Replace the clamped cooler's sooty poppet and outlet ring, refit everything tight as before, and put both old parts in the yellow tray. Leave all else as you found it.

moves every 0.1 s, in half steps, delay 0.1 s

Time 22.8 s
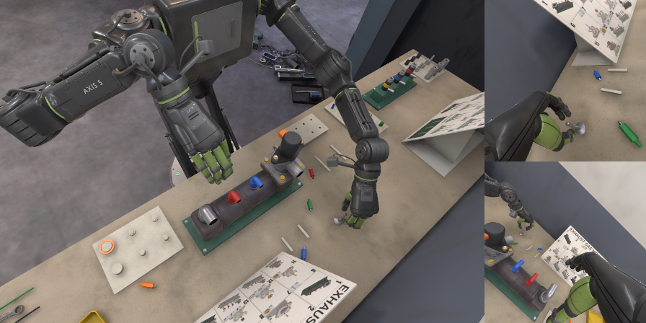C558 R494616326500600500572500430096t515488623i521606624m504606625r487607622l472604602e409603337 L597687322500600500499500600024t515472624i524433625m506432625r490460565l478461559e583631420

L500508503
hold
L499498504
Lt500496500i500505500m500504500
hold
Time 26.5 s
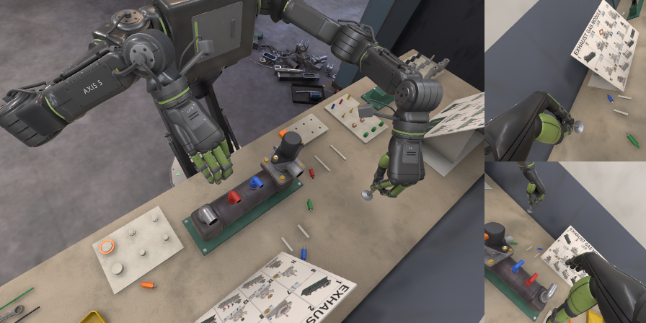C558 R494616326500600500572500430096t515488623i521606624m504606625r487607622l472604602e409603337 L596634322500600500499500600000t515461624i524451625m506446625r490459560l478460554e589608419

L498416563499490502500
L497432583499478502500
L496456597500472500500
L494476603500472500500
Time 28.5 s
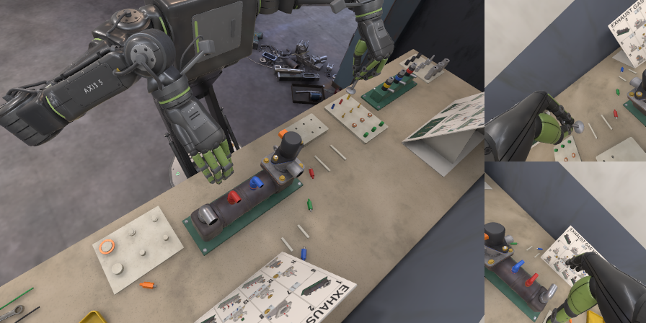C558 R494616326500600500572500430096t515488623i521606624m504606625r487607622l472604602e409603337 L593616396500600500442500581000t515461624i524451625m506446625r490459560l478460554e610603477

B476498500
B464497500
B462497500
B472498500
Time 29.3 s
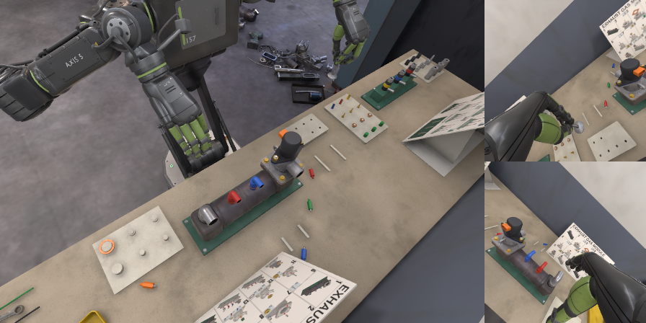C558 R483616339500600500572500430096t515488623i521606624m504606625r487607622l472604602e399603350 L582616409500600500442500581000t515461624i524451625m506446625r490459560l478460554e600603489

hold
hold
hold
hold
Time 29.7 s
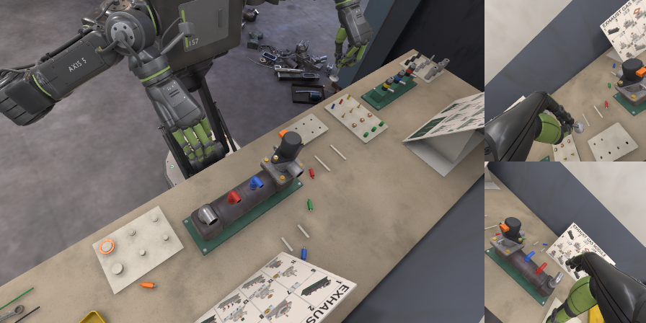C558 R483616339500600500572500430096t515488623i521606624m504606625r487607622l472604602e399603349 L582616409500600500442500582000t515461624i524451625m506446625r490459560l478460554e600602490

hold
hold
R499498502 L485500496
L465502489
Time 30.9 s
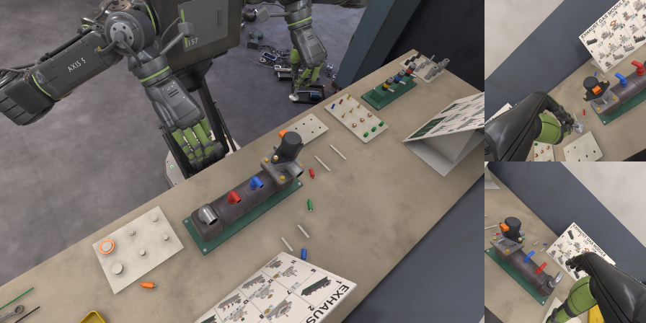C558 R483616339500600500572500430096t515488623i521606624m504606625r487607622l472604602e399603349 L547624391500600501442500581000t515461624i524451625m506446625r490459560l478460554e593590456

L414526456
L416534458499502502500e451514411
L423546461499508502500e455534422
L432558463497516500500e461536440
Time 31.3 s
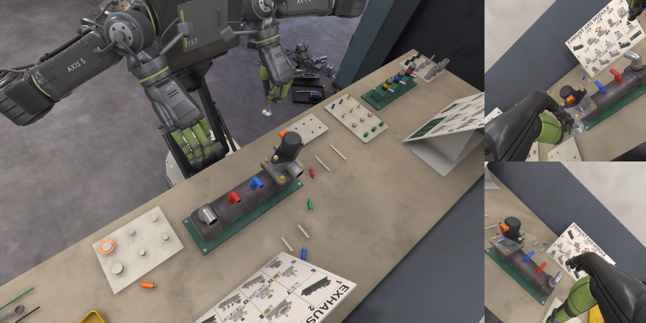C558 R483616339500600500572500430096t515488623i521606624m504606625r487607622l472604602e399603349 L528632381500600501444499583000t515461624i524451625m506446625r490459560l478460554e582590437

L442570466497524500500
L450580470500530500500
L460586473500532500500
L468588476499532502500
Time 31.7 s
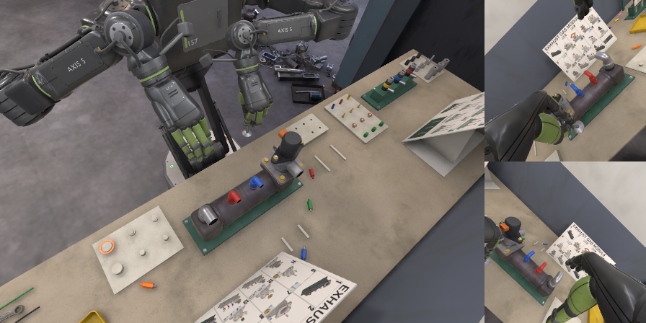C558 R483616339500600500572500430096t515488623i521606624m504606625r487607622l472604602e399603349 L517649374501600501462499592000t515461624i524451625m506446625r490459560l478460554e577601429

L472590480499532502500
L477590484499528502500e493552497
L485580490498518499500e494542498
L491570495498510499500e491542498
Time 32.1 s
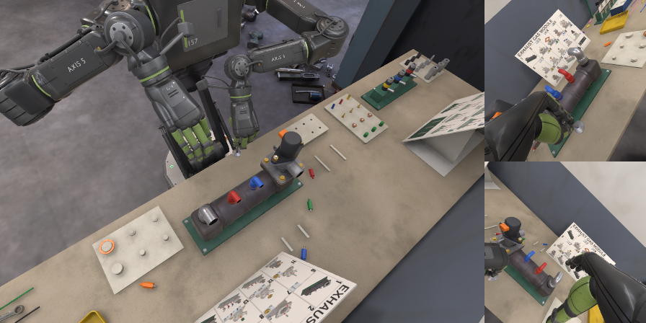C558 R483616339500600500572500430096t515488623i521606624m504606625r487607622l472604602e399603349 L512666370500600501479499598000t515461624i524451625m506446625r490459560l478460554e576610428

L496566499e494540501
L499564502e493540502
L500556503e493534502
L500546503
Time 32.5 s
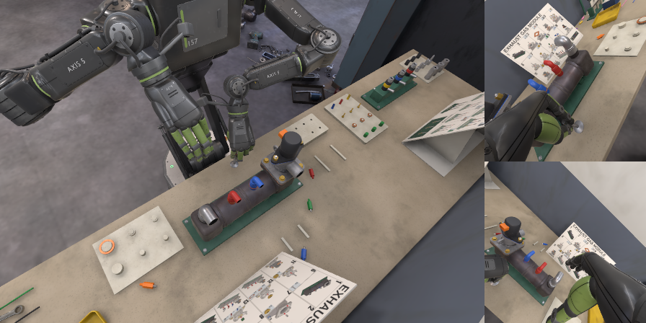C558 R483616339500600500572500430096t515488623i521606624m504606625r487607622l472604602e399603349 L510683369500600501482500598000t515461624i524451625m506446625r490459560l478460554e573620428

L502534501
L502520501
L500514503
L500512503
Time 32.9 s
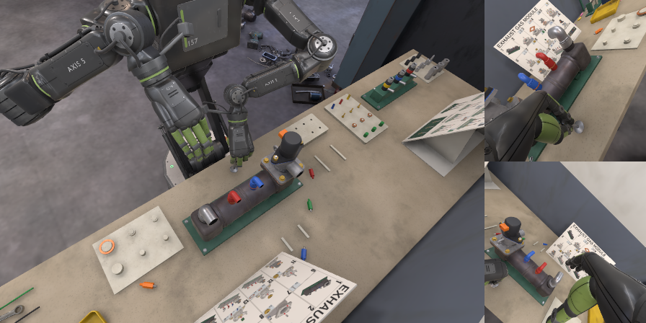C558 R483616339500600500572500430096t515488623i521606624m504606625r487607622l472604602e399603349 L510688369500600500482500598000t515461624i524451625m506446625r490459560l478460554e573623428

L500506503t501500499i500497500m500498499r500500501l500500501
Lt500508500i501488501m500491500r500500502l501501502
L502500504t500513500i501483501m500486500r500502503l501502503
Lt500512501i501483500m500487501r500502503l501501503
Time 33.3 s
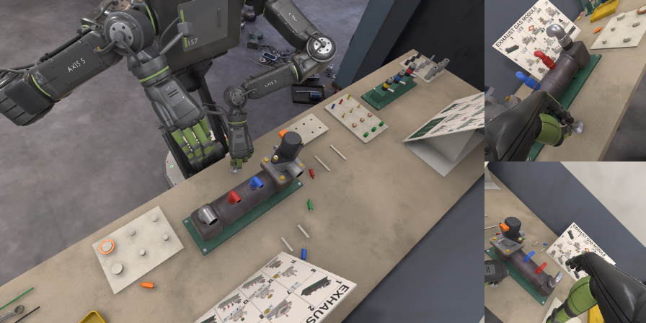C558 R483616339500600500572500430096t515488623i521606624m504606625r487607622l472604602e399603349 L510690369500600500482500598006t515465624i524446626m506441625r490459562l479461556e573625429

Li499486498r500500502l500500502
Lt500503500i499495499m500498500r500500502
Lr500499501l500500501
Lr500499501l500500501
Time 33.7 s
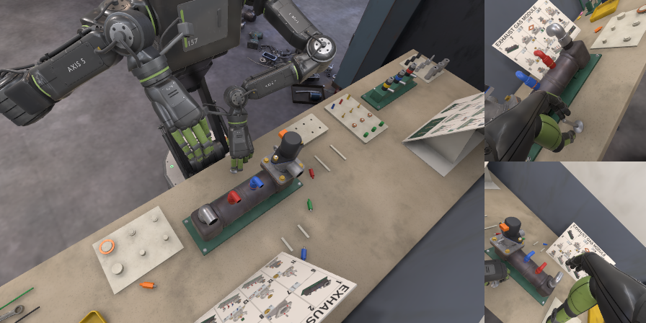C558 R483616339500600500572500430096t515488623i521606624m504606625r487607622l472604602e399603349 L511690369500600500482500598028t515474624i524431625m506431625r491461565l479461558e573625429

Ll500500501
hold
Lr499500501
hold
L500496503
L500484503
L500472503
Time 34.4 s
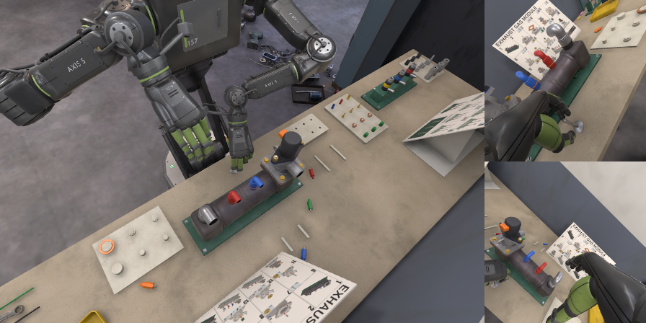C558 R483616339500600500572500430096t515488623i521606624m504606625r487607622l472604602e399603349 L511690369500600500482500598028t515474624i524431625m506431625r490460566l479461560e573625429

L500458503
L499450502e507466495
L502456501
L500470503
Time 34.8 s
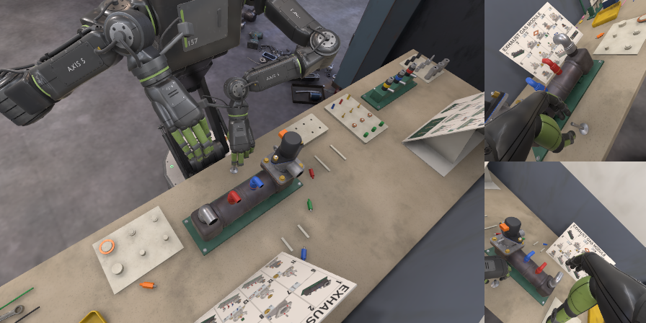C558 R483616339500600500572500430096t515488623i521606624m504606625r487607622l472604602e399603349 L511680369500600500482500598028t515474624i524431625m506431625r490460566l479461560e574618428

L500484503
hold
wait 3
Lt500501501i500498501m500501500
Lt500509502i499489503m499508496
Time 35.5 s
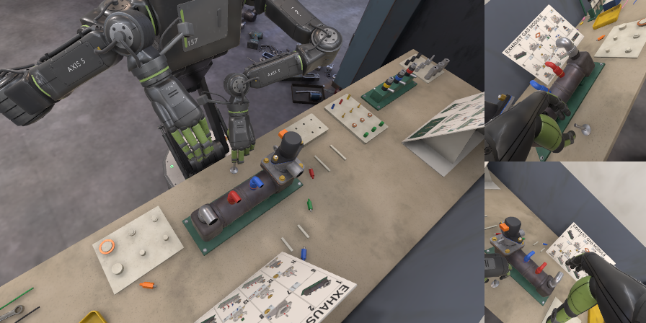C558 R483616339500600500572500430096t515488623i521606624m504606625r487607622l472604602e399603349 L511678369500600500482500598028t515474624i524431625m506431625r490460566l479461560e574617428

Lt500522502i496476502m499521478
Lt500531499i496470498m500523461
Lt500528497i494475496m499513460
Lm501504473
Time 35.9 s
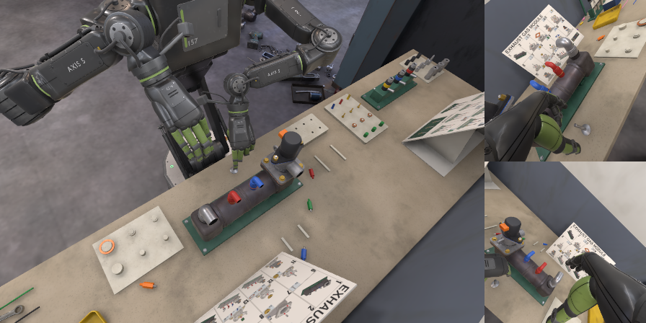C558 R483616339500600500572500430096t515488623i521606624m504606625r487607622l472604602e399603349 L511678369500600500482500598062t515505625i519400626m505456587r490460566l479461560e574617428

Li496495498
Lm501501495
hold
hold
hold
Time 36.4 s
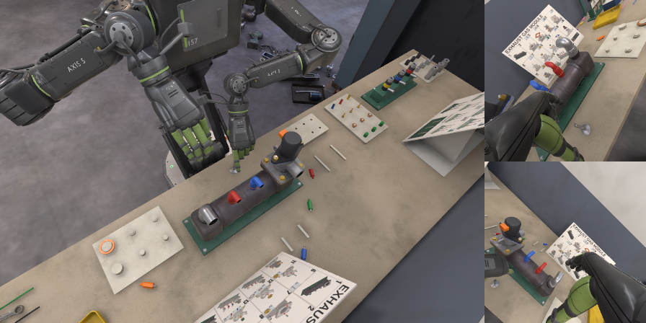C558 R483616339500600500572500430096t515488623i521606624m504606625r487607622l472604602e399603349 L511678369500600500482500598071t515512623i515395624m506457574r490460566l479461560e574617428

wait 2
Rm500497500
Ri498500500m500480498r500487501l500497502
Ri496500500m500453483r500460494l502476507
Ri495500500m502445459r502439468l506444494
Rm503461454r503450451l507439465
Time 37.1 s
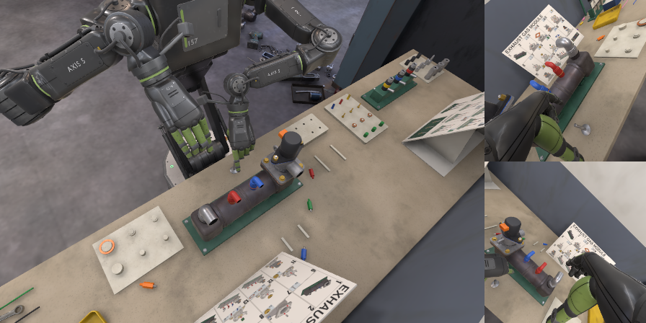C558 R483616339500600500572500430085t515488623i518605624m504570616r487577620l473588608e399603349 L511678369500600500482500598071t515512623i515395624m506457574r490460566l479461560e574617428

Ri498500500m502485468r502476457l504463454
Rr501495479l501491465
Rm500500496l500501488
Rr500500495l501501495
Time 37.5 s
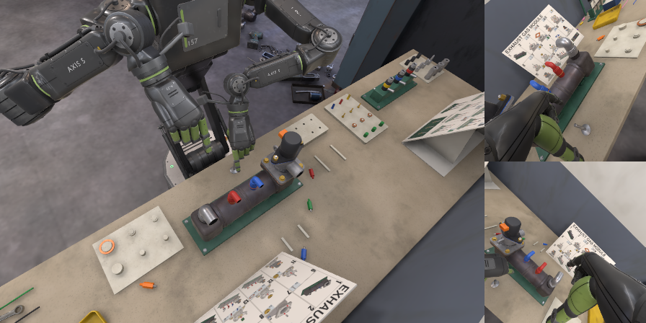C558 R483616339500600500572500430072t515488623i515605624m506544575r490539571l478538562e399603349 L511678369500600500482500598071t515512623i515395624m506457574r490460566l479461560e574617428

Rr500501495
Rr500500498
Rr500500498
R505498504501502498500t500502501i500498501r500500499 L500492503t501495501i500505502
R519502505504506495500t500506502i500494502m500500499r500501498l500500499 L502478504
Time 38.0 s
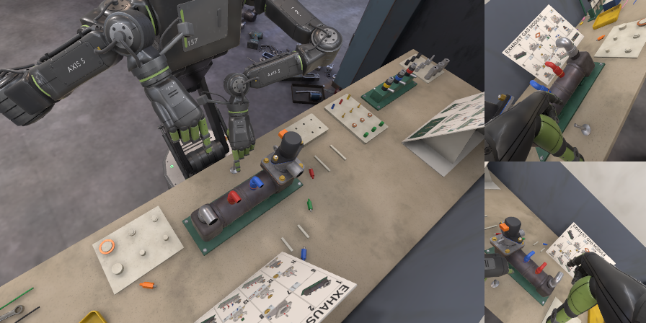C558 R483616339500600500571500430072t515488623i515605624m506544574r490540567l479539560e399603349 L511678369500600500482500598071t515512623i515395624m506457574r490460566l479461560e574617428

R535508505505510491500t500505501i500495501m500499500r500501500l500501500 L508462509499498502500t500496501i500507502
R546512504506514489500t500506501i500495501l500500501 L521448519499496504500t500494502i500509502m500500499r500500499l500500499
R555514506509516486500t500507500i500494500l500500501 L534440530498494506500t500494500i500503500m499500500r501500500l501500500
R558514508510516485500t500504501i500499500m500500499r500500499l500500499 L550442546497490507500t500496500i500502499e548468552
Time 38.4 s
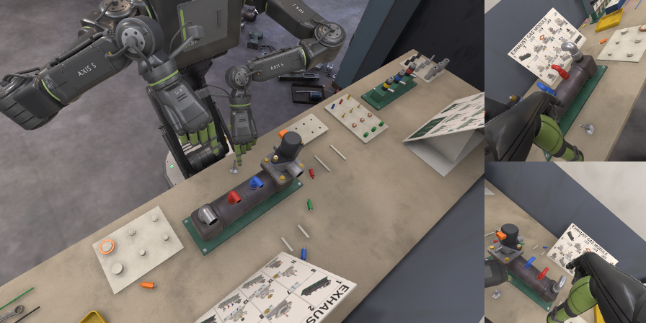C558 R490618339506600504566499425061t515494625i516597626m506543574r490541566l479539560e403604347 L512671370499600500480500598061t515506625i515403626m506457574r490460566l479461559e577614430

R556514507510516485500t500506500i500500498m500501500r500499500l500500499 L560444553498488509500t500492499i500508499e557464567
R555514506510518485500t499509500i499499498 L563446556498488509500i500506500
R555516506510518485500t500508499 L562448558498488509500t500496500m501500499r499500499l500500499
R555514506509516486500t500508499i500493499 L560446556497488510500i500501500m501500500r499500500l499500500
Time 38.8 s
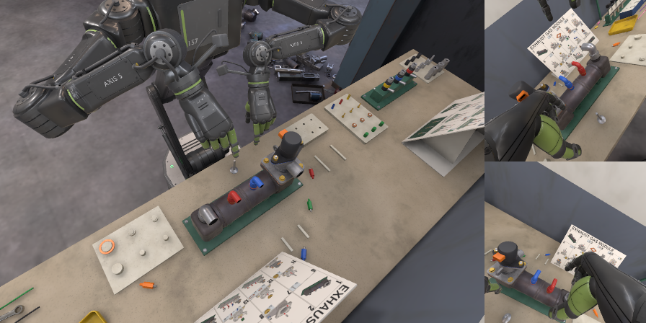C558 R503622340518598510556498417050t515502625i515591626m506544574r490540566l478539559e412607345 L525659381493600497472501596048t515497625i515411626m505457574r491460566l479461560e589607444

R556516507509516486500t500509500i500490500 L561448555497488510500t500489500i500510500
R556514507510518485500t500511500i500489500 L562448550498488509500t500490500l500500501
R553518507510518485500t500511500i500489500 L561450542498488509500t500490500i500510500e521474589
R549522509510516485500t500509500i500489500 L558454527498488509500t500491500i500512500
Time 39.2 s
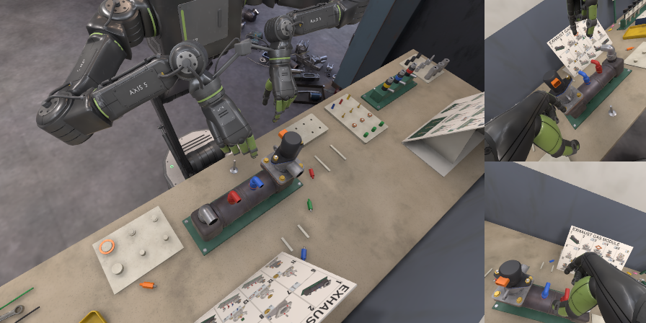C558 R518626341532594514543499410032t515515625i515580626m506544574r490540566l478539559e423612343 L540646393485599493462501593034t515487625i515420626m506457574r490460566l478461560e599601470

R545526511509518486500t500507500i500494500 L559456507497492510500t500491500i500505500
R541536516503524493500t500502500i500495500 L562458483496498515500t500492500i500506500
R538542520500528497500t500499500i500498500 L564458462493504518500t500498499i500507499l500500499
R535546523498528499500t500503499i500493499m500500499r500501499 L562464442491506518500t500499500i500503500
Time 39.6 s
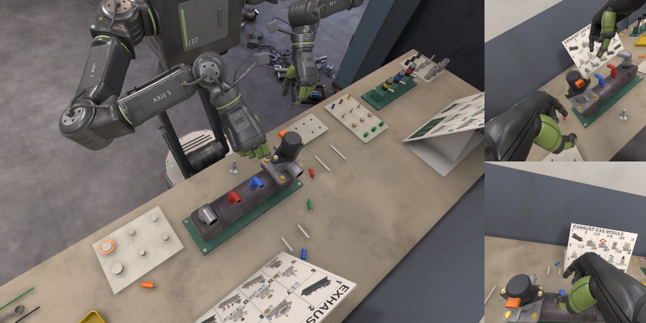C558 R528633343541590513528500404020t515523625i515571626m506544574r490540566l478539559e433617343 L553637392476597490459499591020t515478625i515428626m507457574r490460566l479461560e600600482

R528546523500526500500t500502500i500499500m500499500e549520506 L558472428491506518500t500497499i500504499
R517536517500520500500e536516506 L547480422492508517500t500498500i500499500l501500500
R508522512500514500500m500500501e525510505 L534492427493510515500
Rr500500501 L514510442495516509500
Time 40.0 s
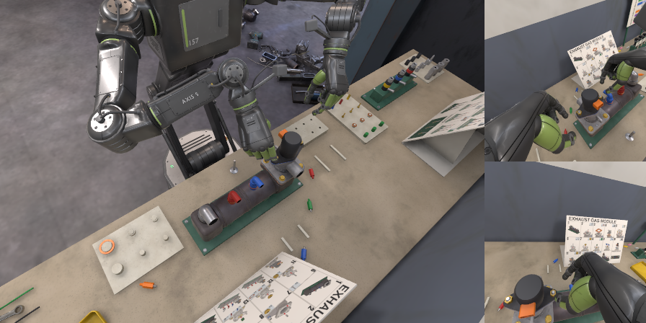C558 R534641347543590506513500401017t515524624i515569626m506543574r490541566l478539559e441621344 L563631378463592486463499593016t515476624i516433625m507457574r490460566l478461559e600602478

R497500503 L494528457497524503500
L480542468499528502500
L475546477500526500500
L477538484498520499500
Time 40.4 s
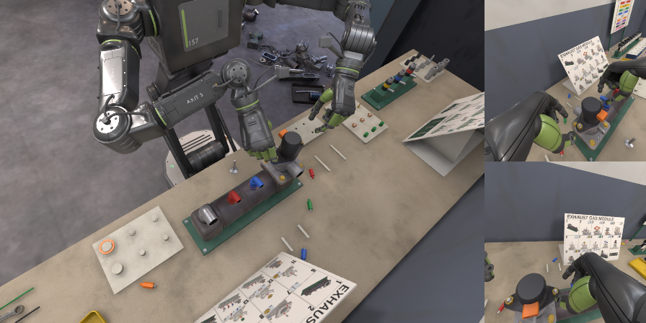C558 R534643347543590505510500400018t515524625i515569626m506544575r490540566l478539559e442621345 L564637367457590491479499598017t515476624i516431625m507457574r490460566l479461559e598607469

L485524490498514499500e495508483
L493510497
hold
hold
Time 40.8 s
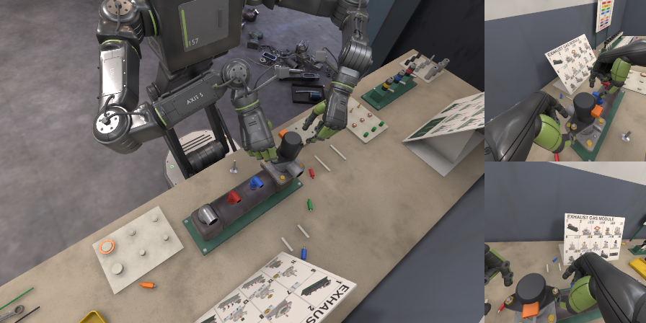C558 R534643347543590505510500400018t515524625i515569626m506544575r490540566l478539559e442621345 L560643365456590496491500600017t515476624i516431625m507457574r490460566l479461559e597609465

hold
hold
R505508504t500503499i500496499m500500499 L493508499t500498500i500502500
R511518506500502500500t501508498i501492498m500500498r500500498l501500499 L488518498500498500500t500494499i500506499m500500498r500500498l500500499
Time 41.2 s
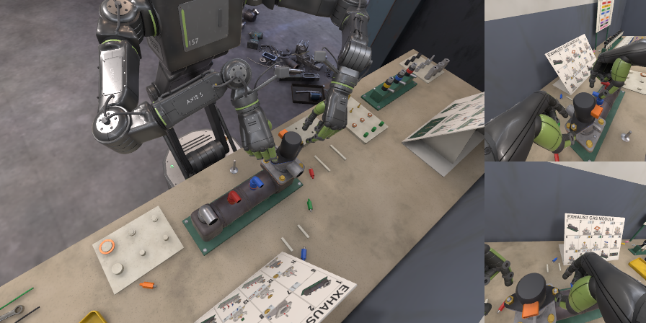C558 R535644348543590505510500401017t515525624i515569626m506544574r490540566l478539559e443621345 L560644365456590496490500600017t515475624i516432625m507457574r490460566l479461559e597609465

R512524507t500502500i500497500m500500499r500500499l501500500 L487524497t500499500i500502500m499500500r501500500l500500501
R511524506498502499500t500504499i500496499m500500499r500500498l500500499 L490524497500498500500t500495499i500505499m500500499r500500499l500500499
R506524505t499498501i499502501m500500501r500500501l500500501 L493522499500498500500t499500500i499500500m500500501r500500501l500500501
R500520503t500504499i500496499m499500500r500500499l500500499 L496518502t500495499i500505499m500500499r500500499l500500499
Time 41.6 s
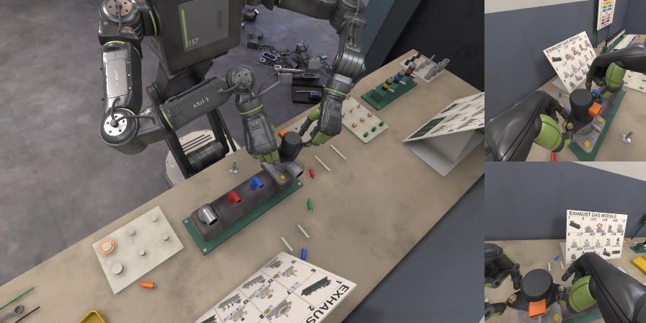C558 R538649348544590504509500400010t515529623i516564625m506543573r490540565l479539559e445625346 L558649364456590495489500599010t515471624i516436625m506457573r490460565l479461559e597612464

R497516503t500499500i500501500m500500501r500500501l500500501 L499516502t500501500i499500500m500500501r500500501l500500501
R497512500t501505499i501494499m500500499r500500499l500500499 L499512502t501496499i501505499m500500499r500500499l500500499
R497506500t500500501i500501500m500500501r500500501l500500501 Lt500501500i500499500m500500501r500500501l501500500
Rt500504499i500496499m500500499r500500499l500500499 L497506503t500495499i500504499m500500499r500500499l501500499
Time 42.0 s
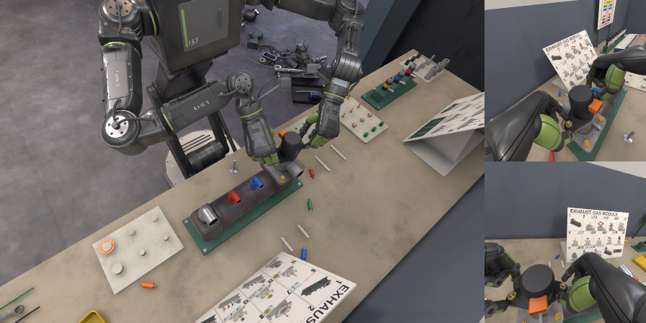C558 R537651349544590504509500400007t516531623i516562624m506543573r490540565l479539558e444626346 L558651364456590494488501599007t515469623i516438624m506457573r490460565l478461559e597613464

R500506500t500509498i501492498m500500497r500500497l501500497 Lt500492498i501509497m500500497r500500497l501500497
Rl501501497 Lt500491498
Rt498495502i499506502m500500502r500500502l500500502 Li502509498m500500497r500500497
R499500502t497493502i498508502m500500502r500500502 L496500502t500505502i499493503m500500502r500500502l500500503
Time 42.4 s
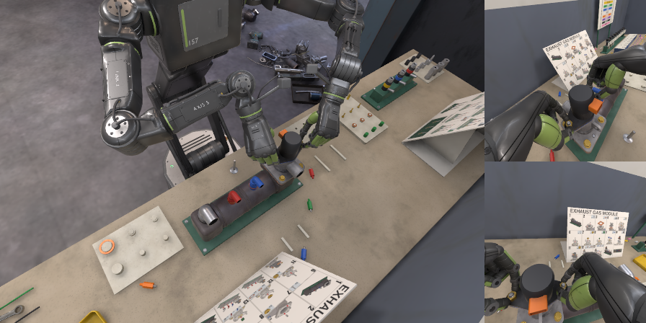C558 R537652349544590504509500400002t517534623i516560624m506543571r490540563l479540557e444626346 L558651364456590494488501599002t515466623i516442623m507457570r490460562l479461556e597613464

R499498502t497492502i499508501m500500502r500500502 L496498502t499507502i498491503r500499503
R499498502t497492502i500502500m500500501r500500501 L496498502t499507502i498490502m500499503r500499503
Rt497493502i500499500 Lt500502501i498491502m500500502r500500502
Rt497494501 Li499494501m500500502
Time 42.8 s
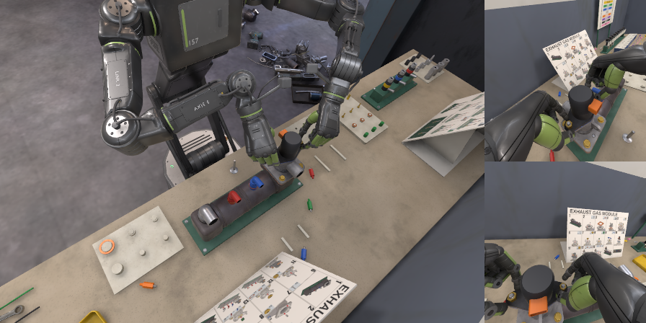C558 R538651348544590504509500400011t516529625i515566625m506543574r490540566l478539559e445626346 L558651364456590495488500599012t515473625i515435626m507456573r490459565l479461559e597613464

Lt500498499
Rt498504500i500494500 Lt500492499i500506500
Rt499507500 Li501508499
Rt501508499i501494500 Lt500495500i501510499
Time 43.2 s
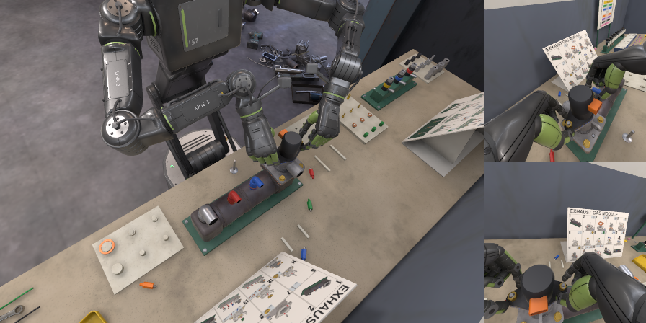C558 R537651349544590504509500400011t514527625i515562626m506543574r490540566l478539560e445626346 L558651364456590495488500599009t515468624i514433627m507457574r490460566l479461560e597613464

Rt501509498i501495499 Lt500499499i501508498
Rt501507498i501497499 Lt501495498i502510497m500500498r500500498l500500499
Rt501507499i500497499 Lt501490497i502513496m500500497r500500497l500500497
Rt501507499 Lt501489497i502512496m500500497l501500497
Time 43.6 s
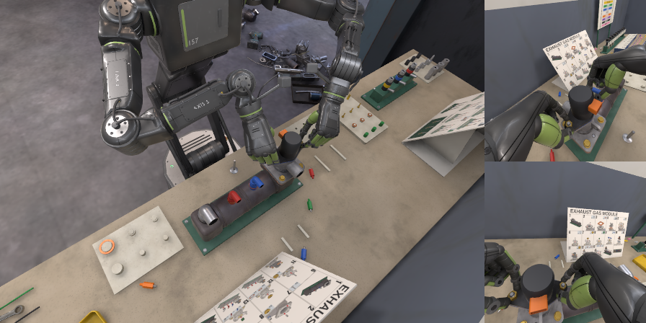C558 R537651349544590504509500400006t515531625i516560626m506543574r490540566l478539560e445626346 L558651364456590495488500599002t515466624i516442625m507456573r490460564l479461558e597613464

Rt501508498i500497499 Lt501489497m500500497r500500497
R500502497500496500500 L499500502500494500500i502511497m500500497r500500497l501499497
R501502496500470500500t501508498i501496499 L497500503501470498500m500500497e502502510
R499502494500442500500t500506499i500496499 L497500507501446498500m500500497r500500497l500500498e500520510
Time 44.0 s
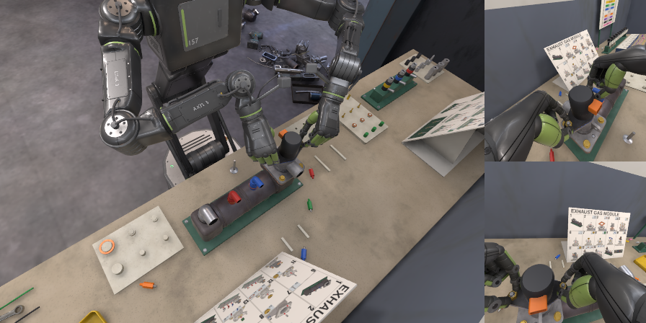C558 R538651349543590508518501402002t516535624i516560626m506543574r490540566l478539560e442626346 L558651364457590491479500598001t514465624i517442625m507456569r491460561l479460555e597613465

R499502494500426500500t500505499i501495499 L494502508500430500500t502489496m500500497r499500497l500500498e495542503
R501502493500416500500t499508497i502491497m500500498r500500498l501500498e445480492 L494502508500418500500e487548481
R502500494500412500500t497509496i502489496m500500497r500500497e461468491 L495500506500412500500t504491497i501511496m500500497r500499498l500499498
R502498494500418497500t496507497i501491497m500500497l501500497 L493498505499418502500
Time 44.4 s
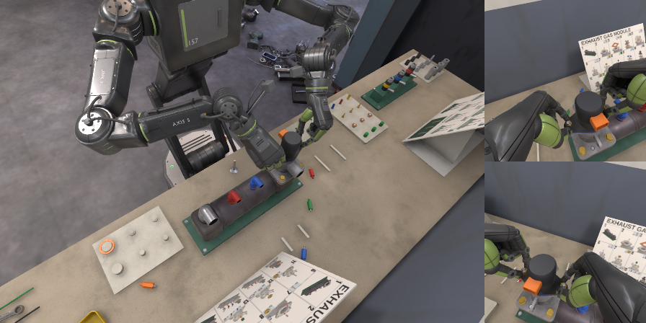C558 R538651348530590531571501429002t518535624i516559625m506543572r490540564l479539558e431621344 L558651365469590470429499570000t514464623i517442625m507456566r490460558l479460553e595621462

R504498495501426496500t497506498i501493498m500500498r500500498 L493496505497428500500t503492498i501509497r500499499
R501496496500452497500t499502500i500499500m500500501r500500501l500500501 L495496503498452499500t501497499i501503499m500500501r499500500
R500496497500482497500t501500500i500504501m500500502 Lt499500500i500499500r500501501l500501501
Rt501498500i500506501 Lt500502500i500497500r500501501
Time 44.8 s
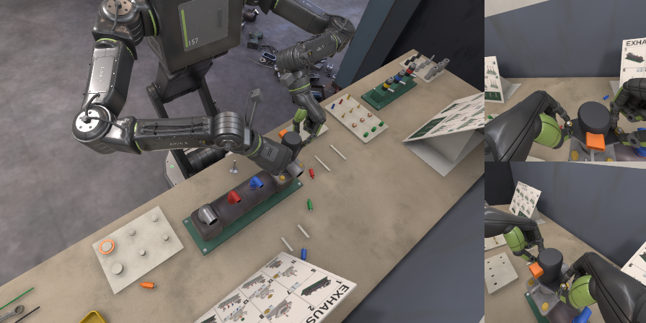C558 R538652348518590540591500458002t518533625i516557625m507543571r490540563l479539557e432620344 L558651365482590460409500542002t514465624i517441625m507456565r490459557l479459552e591623454

Rt500496500i499507501 Lt500504500i499495500
Ri499505500
Ri499503500 Lt500502500m500500502r500500501l500500501
Rt499499500r500500501 Lt501501500i500498500m500500505r500500503l501501502
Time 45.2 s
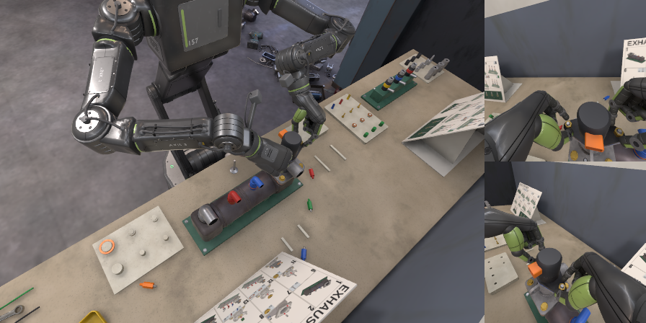C558 R538651348518590540591500459009t519530625i516564626m507544573r490540564l479539558e432620344 L558651365482590460409500542008t513469624i516437625m507456566r490460558l478460553e591623453

R497498503500504500500t498499500m500500501l500500501 L499498502500504500500t501501501i499499500r500500503l501500505
R496500505499528502500t497500500e495516503 L502498501500528500500t501502501m499500505
R495500506499558502500r500500501e492528507 L506500499500558500500m499501503r500500502l500500503
R494498508499576502500t498500500e501524506 L506500499502576501500m500500502r500500502l500500502
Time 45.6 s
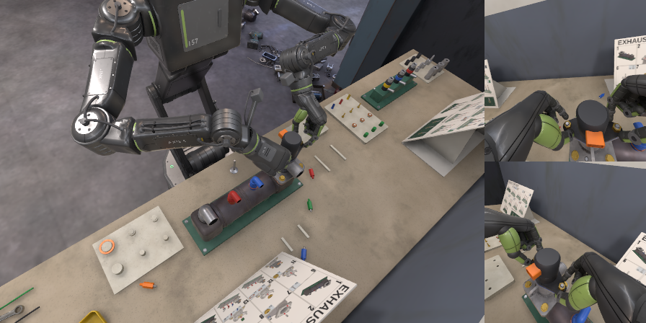C558 R538652348526590535580500440010t516529625i515564626m507544574r490540565l479539559e431623345 L558651364474590466420500560010t514471624i515435626m506457572r490460562l479461558e594622459

R494498508499584502500e522516505 L506500499502584501500m500500502r500500502
R497498507500586500500e543512504 L505498497500586500500r500500502l500500501e512476530
R498496506500580500500 L505496494497580500500r500500502l500500501
R498498506500572500500t499506500i500495500m500500501 L502496494499572502500t501495500i501505500r500499502
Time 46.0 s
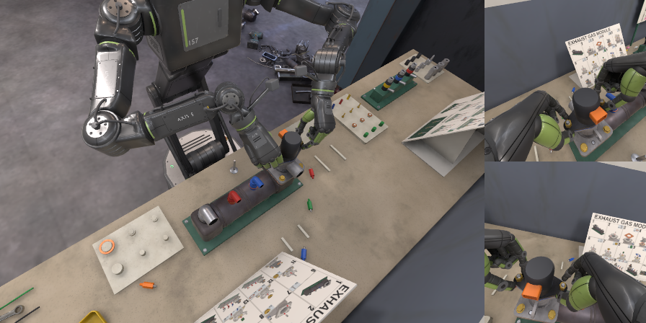C558 R537652349541590516537500407010t515529625i515564626m507544574r490540566l479539559e435626345 L558652364460590486464499593010t514471625i515435626m506457574r490461564l479461559e596619465

R498498506500546500500t500506500 L500496497499546502500
R497500503499518502500t501503499i500498499 Lt500495500i500501500
R497500500499504502500t502508498i501493498m500500499r500500499 L496500502t500496499i500505499
Rt502513497i502489497m500500497r500500497l500500497 Lt501492497i501510497m500500498r500500498l500500498
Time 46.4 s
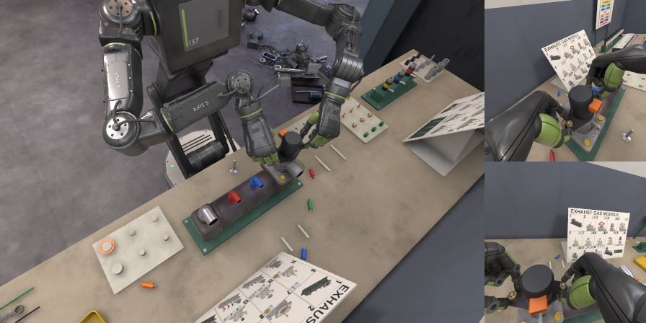C558 R537651349544590504510500400006t514531625i515561625m507544575r490540566l479539559e444628347 L558651364456590496490500600005t515467625i515437626m506457574r490460566l479461560e596618463

Rt502515496i502486496l501500497 Lt501490497i502512497m500500497r500500497l501500497
Rm500500497r500500497 Lt501489497i502511497m500500497
Rt501507498i501495498m500500497r500500497l501501498 Lm500500497r500500497l501499497
R497506500502496501500i501495498m500500497l500500498 L497500500500498500500t501492498i501509497m500500497r500500497
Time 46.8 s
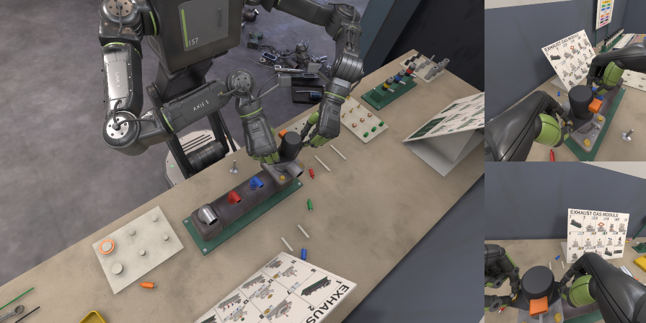C558 R538650349544590504510500400000t516540623i517553624m507544571r491540562l479539556e444627347 L558651364456590496490500600000t515462623i517444625m506457571r491460563l479461557e596618464

R498508499502472501500t500504499i501496499m500500497r500500497l500500498 L497502503500472500500i501510496m500500497l500500498
R500510497500442503500t500503499i500498499m500500497r500500497l500500498 L495502506501444498500i501509497m500500497r499500497l500500498e500522516
R500512497500426503500t499502499i499499500m500500497l500501498 L494502508501426498500t501494498i501506498m500500497l500500498e490548502
R501512496502416501500t499500500i499501501m500500497r499501499 L489502507500418500500t501496499i500503499m500500497r500499497l500499498e484546482
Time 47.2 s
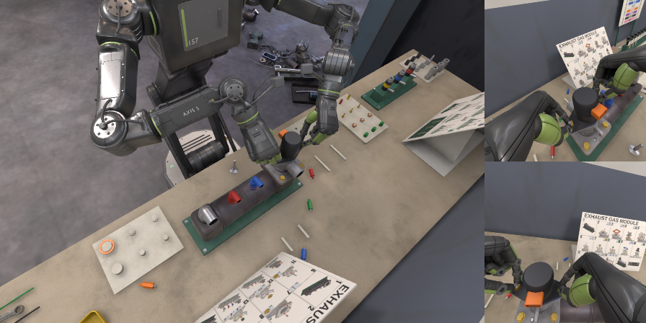C558 R538650348541590516537500407000t517540623i517552623m507544567r491540559l479540554e438626346 L559651364460590485463499593000t514460623i516446624m507456567r490460560l479460554e596619465

R503512497502414501500t499499500i500502501m500500499r499502501l500501500e462476493 L489500504497414500500t501501501i500501500
R503510497502418501500i499503501m500500502l500500501e487476494 L489498501497416500500t502503501i500501500r500499500l500499500
R501510498500424500500t499499500i499504501r500500502e510490498 L489498501497424500500i500501500m500500501l500500501
R501508498501450498500t499497501i499506502r500500502l500500502 L492498501498452499500t502500500i500501500m500500501
